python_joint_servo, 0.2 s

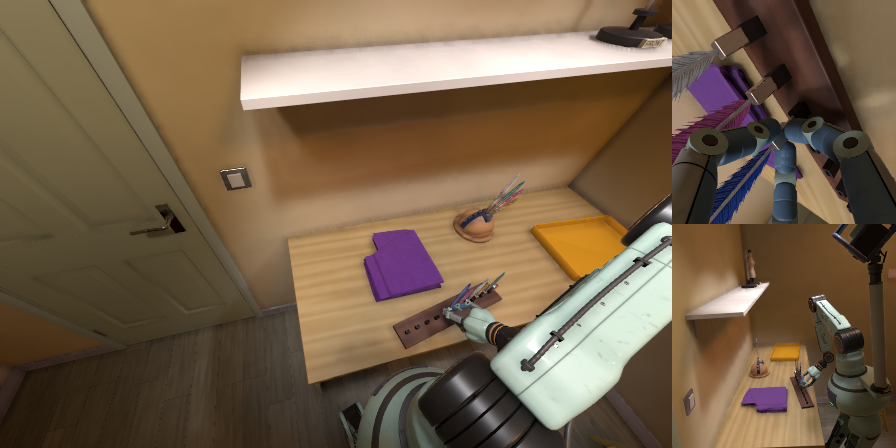R joints 83 61 135 -71 -55 -141, 177 -280 56, 71 0 -71, -36 86 -36, 7, tips 0 -12 146, 8 5 147, -11 8 146. Torso joints 304. Base. Camera 42 179 834, 60 -26 -76, -40 -92 0
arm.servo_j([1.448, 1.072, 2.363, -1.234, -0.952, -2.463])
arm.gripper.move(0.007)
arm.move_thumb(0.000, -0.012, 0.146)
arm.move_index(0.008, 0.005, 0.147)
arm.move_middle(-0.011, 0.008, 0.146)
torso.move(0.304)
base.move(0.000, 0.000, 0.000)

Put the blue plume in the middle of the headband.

arm.servo_j([1.493, 1.085, 2.341, -1.331, -0.987, -2.445])
arm.gripper.move(0.000)
arm.move_thumb(0.000, -0.002, 0.142)
arm.move_index(-0.004, -0.002, 0.139)
arm.move_middle(-0.001, 0.000, 0.140)
